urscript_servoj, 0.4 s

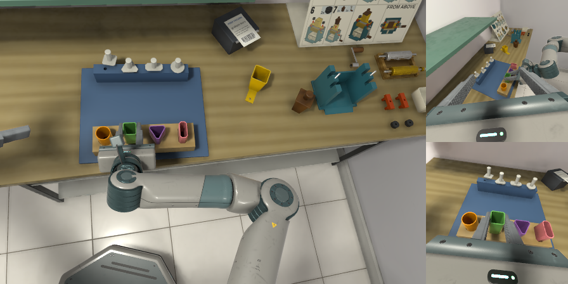R joints 70 17 -85 125 -158 94 80, 599 59 945, 74 25 -63, 32 -95 0, 35. L joints 58 63 -13 142 -91 79 33, 492 230 1219, 64 -57 -51, -65 -76 4, 128. Torso joints 689. Base. Camera 318 -108 1773, 34 -7 -94, 22 -96 16
servoj([1.2165, 0.3036, -1.4862, 2.1834, -2.7588, 1.6327, 1.4027]) # right
rq_move(185) # right
servoj([1.0135, 1.1038, -0.2233, 2.4803, -1.5857, 1.3740, 0.5675]) # left
rq_move(0) # left
set_torso([0.689])
set_base([0.000, 0.000, 0.0000])

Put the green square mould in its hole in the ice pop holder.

servoj([1.1878, 0.3092, -1.5286, 2.1636, -2.8094, 1.5978, 1.4180]) # right
rq_move(195) # right
set_base([0.000, 0.000, 0.0001])
